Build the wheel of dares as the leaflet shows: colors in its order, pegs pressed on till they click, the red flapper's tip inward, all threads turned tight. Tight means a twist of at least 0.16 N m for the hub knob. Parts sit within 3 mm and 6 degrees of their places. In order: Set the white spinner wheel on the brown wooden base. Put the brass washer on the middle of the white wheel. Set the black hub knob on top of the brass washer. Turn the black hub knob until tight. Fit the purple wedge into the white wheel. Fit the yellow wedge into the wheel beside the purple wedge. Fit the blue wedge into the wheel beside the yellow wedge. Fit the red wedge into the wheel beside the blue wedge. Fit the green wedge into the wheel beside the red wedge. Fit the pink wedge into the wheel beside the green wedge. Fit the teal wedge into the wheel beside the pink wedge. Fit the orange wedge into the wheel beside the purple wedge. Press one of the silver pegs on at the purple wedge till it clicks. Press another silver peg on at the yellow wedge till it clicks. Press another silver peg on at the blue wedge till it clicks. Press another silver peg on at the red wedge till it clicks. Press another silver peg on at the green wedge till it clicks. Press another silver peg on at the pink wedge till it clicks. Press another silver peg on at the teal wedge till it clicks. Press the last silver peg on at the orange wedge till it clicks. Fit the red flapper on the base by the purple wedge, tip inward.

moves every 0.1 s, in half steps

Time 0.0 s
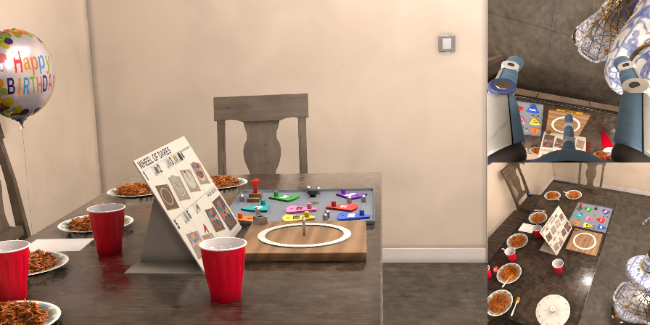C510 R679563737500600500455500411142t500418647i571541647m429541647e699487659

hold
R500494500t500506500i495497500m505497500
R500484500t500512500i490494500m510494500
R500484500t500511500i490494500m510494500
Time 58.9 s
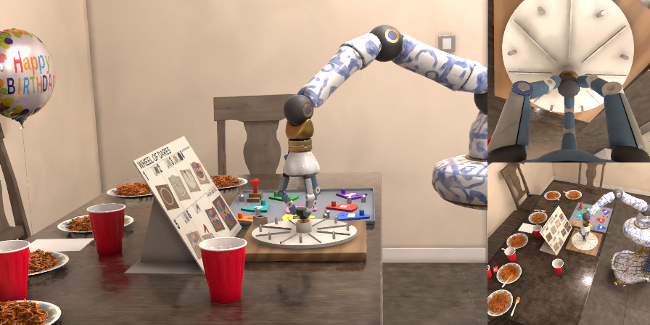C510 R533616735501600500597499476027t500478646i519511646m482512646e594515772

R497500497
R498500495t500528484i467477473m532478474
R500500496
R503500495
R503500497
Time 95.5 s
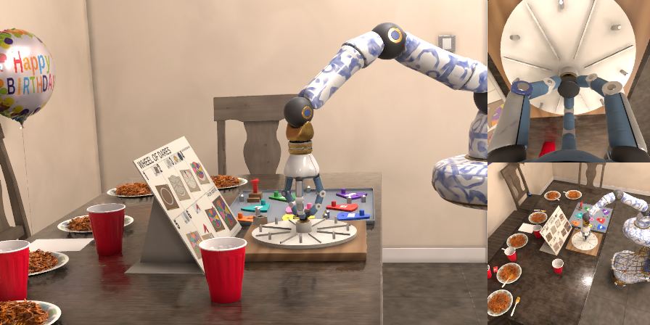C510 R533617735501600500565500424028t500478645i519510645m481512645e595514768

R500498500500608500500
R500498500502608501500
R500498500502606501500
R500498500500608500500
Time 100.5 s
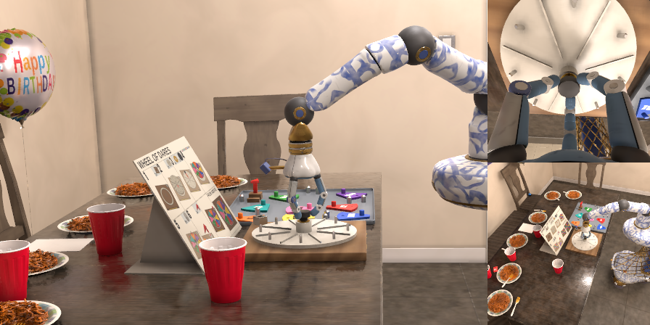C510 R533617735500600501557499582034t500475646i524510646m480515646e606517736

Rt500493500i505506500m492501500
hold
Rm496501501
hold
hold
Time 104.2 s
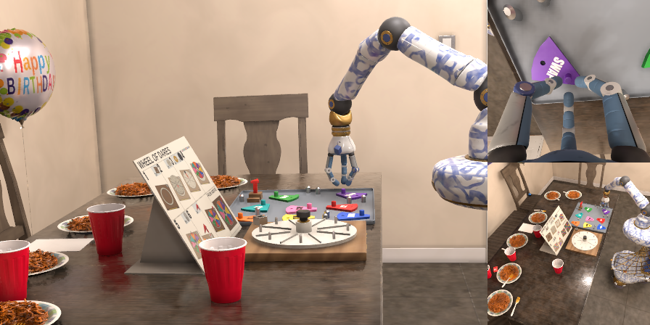C510 R578626874501600500429501571024t500480646i517510646m483510647e611510821

hold
hold
R501510498t500502499i498499499m503499499
R499520497501500503500t500505498i494496497m507496497
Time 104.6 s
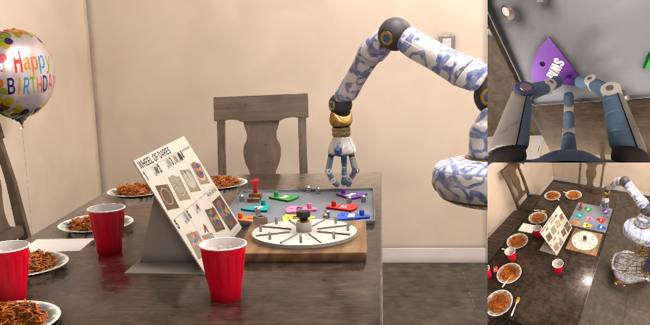C510 R578627874500600500429500571021t500481646i516510646m484509646e611510821

R499522497t500501500i498499499m502499499
R500518500t500503499i495497498m505497498
R500514500t500498502i503502502m496502502
R500510500t500498501
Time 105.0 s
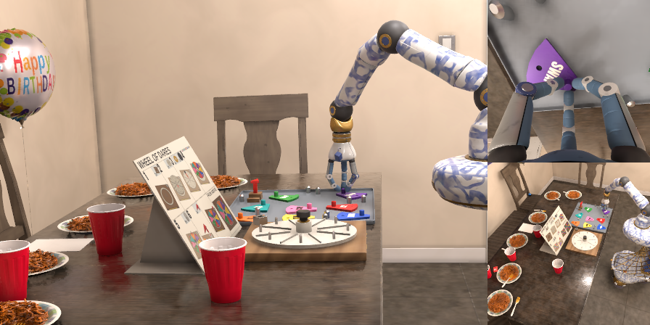C510 R578631873499600500429499571015t500483646i513507645m488507645e610512823

Rm496502502
hold
Rt500503500i498499500m502499500
Rt500505500i496498500m505497500
Rt500505500i496497500
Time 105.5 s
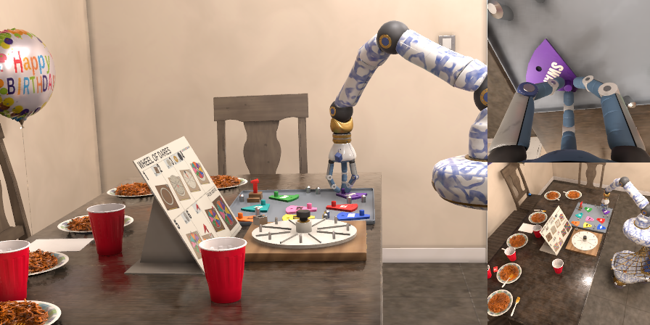C510 R578631873499600500429499571015t500484647i514508647m487508647e610512823

Rt500505500i496497500m505497500
Rt500505500i496497500m504498500
Rt500505498i494497497m507496496
Rt500512492i484491489m517490488
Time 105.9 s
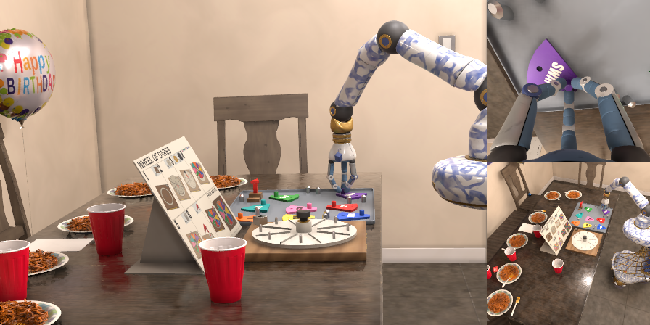C510 R578631873499600500429499571009t500487647i511506647m489507647e610512823

Rt500517489i479488484m522487483
Rt500514492i482490488m519489487
Rt500516491i480489486m521488485
Rt500518489i478488484m523486483
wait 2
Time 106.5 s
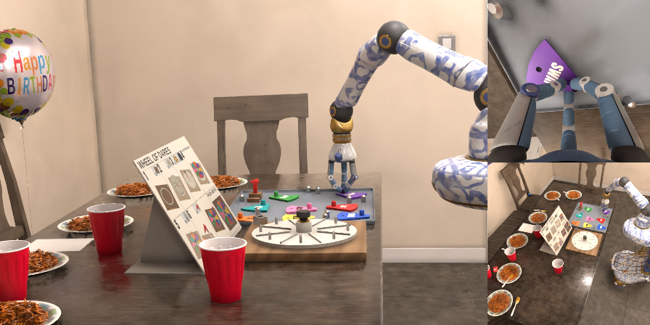C510 R578631873499600500429499571007t500488646i510505645m490506646e610512823

R500494500t500519489i477488483m523486482
R500490500
R500484500
R500476500
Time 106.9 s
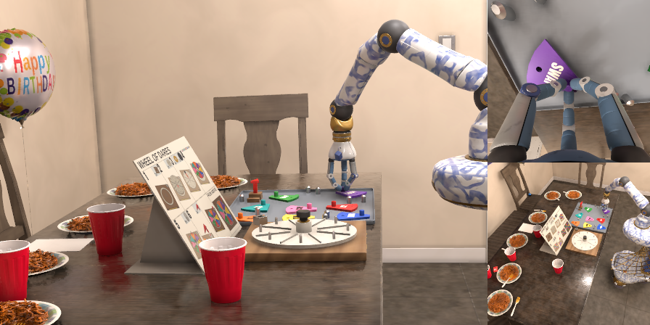C510 R578629873499600500429499571007t500488645i510505645m490506646e611511822

R498460495
R494444484500498500500
R484432462500486500500
R476426436499470497500
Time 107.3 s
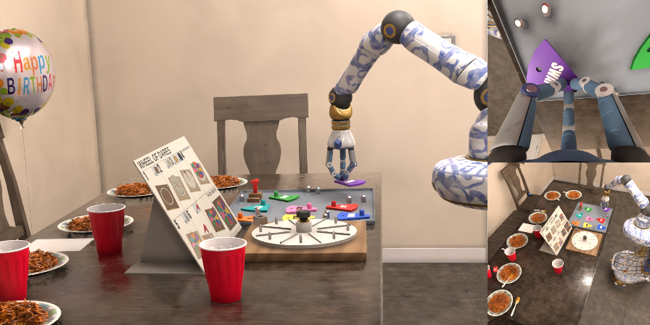C510 R577620871499600501428499570007t500488645i510505645m490506646e613504817

R468430417499454497500t500521487i474486480m527483478
R463442404500440500500t500524484i471485476m530482474
R458466395500430500500t500526482i469483473m532480471
R455486387499422497500
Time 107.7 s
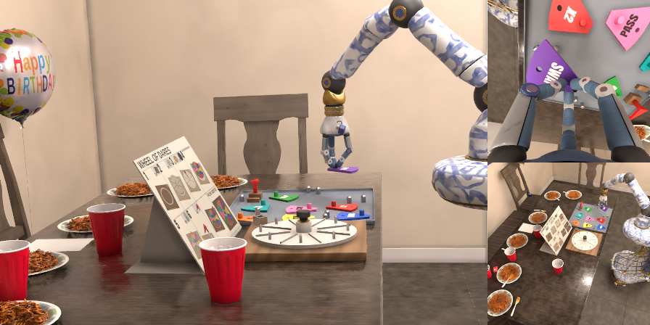C510 R568607850499600501405499532007t500488645i510505645m490506646e616494806

R455498387499418497500t500526482i468483473m532480470
R456498390500416500500i468483472m533480469
R459498393500416500500
R460500396498414499500t500527482
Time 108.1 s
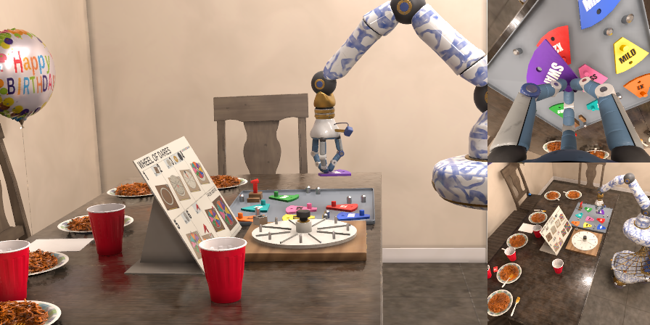C510 R558606826500600501404500471007t500489645i510505645m490506646e615492799

R460500400498414499500
R460500400500416500500
R460500400500416500500
R459500398497414501500
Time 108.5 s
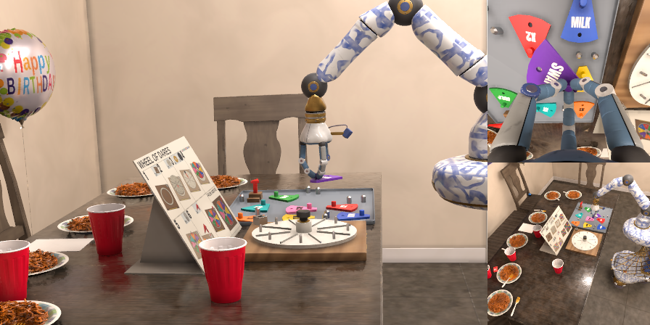C510 R549606805500600501441501420007t500489645i510505645m490506646e612493794

R459498398497416501500
R458498395500416500500
R456498390501418503500
R456500385499418502500e467530461
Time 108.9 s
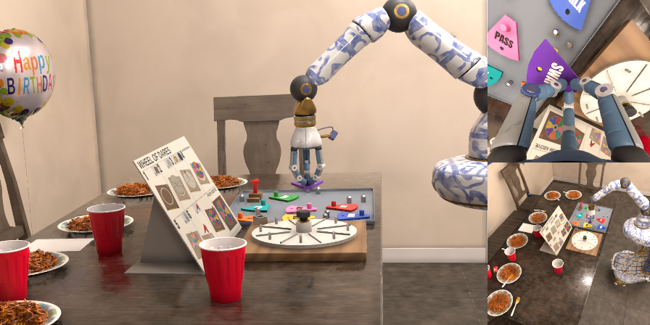C510 R539606782500600500499500400007t500489645i510505645m490506646e607497789

R456500385500426500500
R454500384500432500500
R457506392499444502500
R462514401499458502500
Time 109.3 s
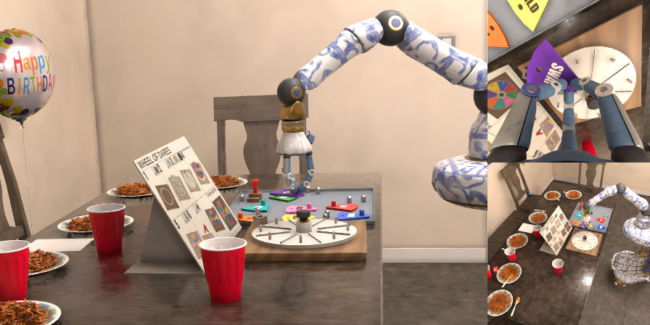C510 R530607758501600500548500412007t500489645i510505645m490506646e599507779

R469526424499478502500
R478538448
R488544473
R495538491
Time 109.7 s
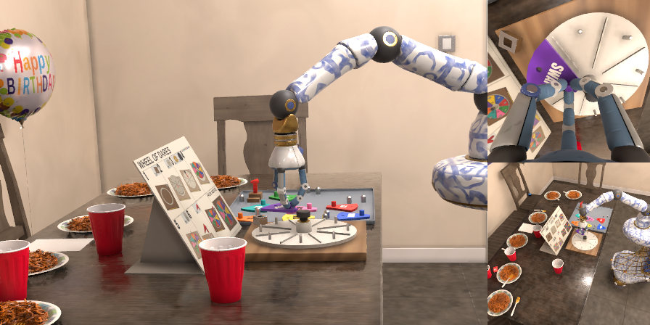C510 R524614746500600500557500418007t500489645i510505645m490506646e593517772

R500522500499500502500t500524484i470484475m531480472
Rt500519489i476488483m525484480
Ri477488484m524484481
Rm525484480
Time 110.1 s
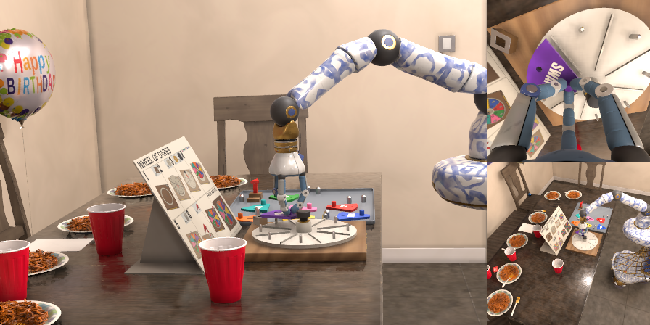C510 R524617746500600500557500418007t500488645i510506645m490506646e593518772

hold
R502502501504500502500
R504504502505500503500
R503506499t500519489m524484481
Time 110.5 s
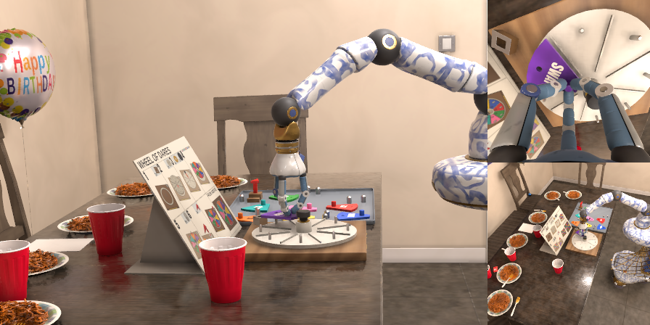C510 R525618746499600502557502418007t500488645i510505645m490506646e593517771

R500508500502498501500
R500512500
R500512500
R499512502
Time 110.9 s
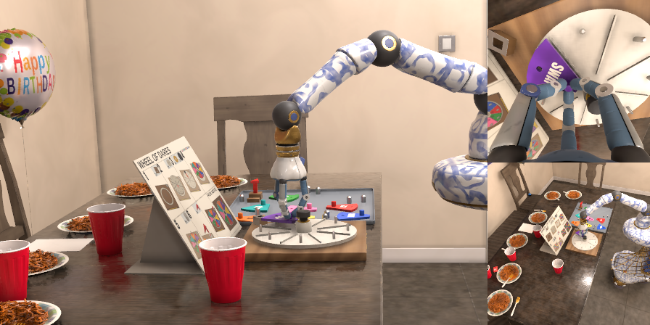C510 R525620746499600503558503418007t500488645i510505645m490505646e592519771

R499512502
R499512502
R500512500
R500510500
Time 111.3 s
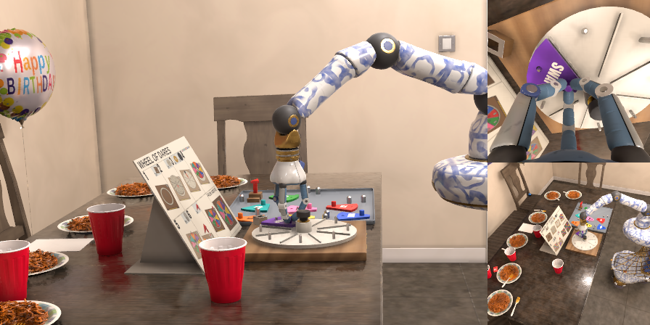C510 R525622746499600503558503418007t500488645i510505645m490505646e592520771

R501506498
Ri478489485
hold
hold
R500500500t500510495i488494493m513492492
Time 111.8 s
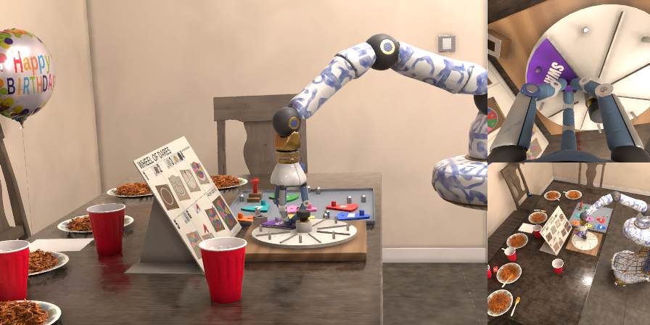C510 R525624746499600503558503418007t500488645i510505645m490505646e591521770

Rt500499500i499500500m501500500
Ri501500500m499500500
Rt500499500i501501500m499500500
Rt500499499i501501499m499501499
Rt500498499i502501499m498501499
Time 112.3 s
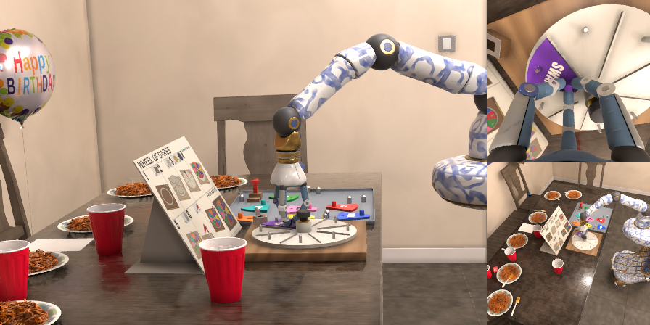C510 R525624746499600503558503418013t500485646i512507645m488507646e591521770

Rt500497500i503502500m497502500
Rt500498500i502501500
Rt500498501i502502501m497502501
Rt500498501i502501501
Ri502501501
hold
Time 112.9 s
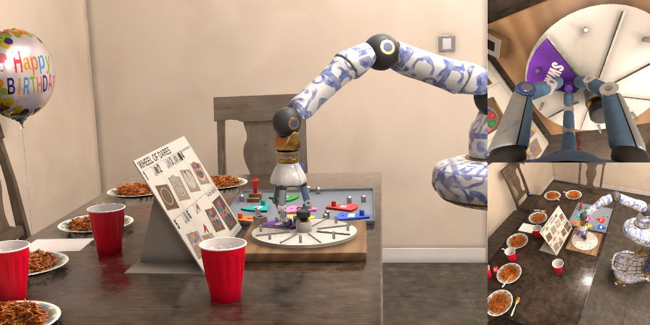C510 R525624746498600503558503418021t500481646i516509646m484509646e591521770

hold
R500494500i501501500
R500488500
R502484501
R502478501t500499500m499501500
